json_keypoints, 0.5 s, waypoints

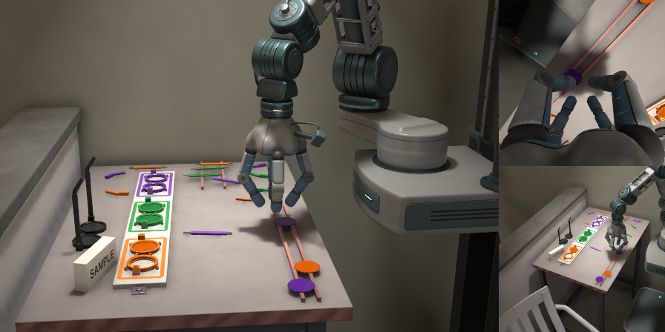R 357 92 61, 1 0 -100, 100 -8 1, 37, tips 0 -28 158, 28 0 157, 0 28 158, -28 0 158. Base. Camera 540 1222 494, -11 -94 -31, -99 12 0
{"arm": {"points": [355.7, 91.2, 181.3, 328.4, 93.9, 61.1, 384.9, 89.2, 61.6], "thumb": [0.0, -27.8, 157.6], "index": [28.1, 0.0, 157.4], "middle": [0.0, 27.9, 157.7], "ring": [-28.0, 0.0, 157.5]}, "base": [0.0, 0.0, 0.000]}

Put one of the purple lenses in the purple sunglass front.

{"arm": {"points": [335.7, 85.0, 182.0, 306.9, 85.9, 62.1, 363.6, 84.0, 61.9], "index": [27.5, 0.0, 157.2], "middle": [0.0, 28.0, 157.6], "ring": [-27.5, 0.0, 157.4]}, "base": [0.8, 0.0, 0.000]}
